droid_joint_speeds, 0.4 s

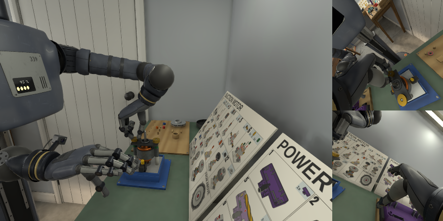R joints -30 12 -23 138 -51 -29 52, 414 -125 126, 76 11 -64, 65 -3 76, 96, tips 15 -12 123, 21 106 124, 4 106 125, -13 107 122, -28 104 102. L joints 79 24 -86 96 114 -104 -108, 389 77 137, 1 0 -100, 100 -8 1, 12, tips 12 -32 125, 24 -61 126, 6 -55 123, -10 -40 66, -21 -39 60. Torso joints 751. Base. Camera 561 -421 372, -12 95 -28, 99 12 -1

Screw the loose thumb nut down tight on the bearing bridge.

[-0.01, 0.00, 0.00, 0.00, 0.00, 0.00, 0.00, 0.00, 0.000, 0.000, 0.000, 0.000, 0.000, 0.000, 0.000, 0.000, 0.000, 0.000, 0.000, 0.000, 0.000, 0.000, 0.000, 0.10, 0.25, -0.07, 0.11, 0.22, 0.48, 0.59, 0.85, 0.008, -0.008, 0.000, -0.001, 0.005, -0.001, 0.001, -0.009, 0.004, 0.000, 0.000, 0.000, 0.000, 0.000, 0.000, 0.000, 0.000, 0.000, 0.000]
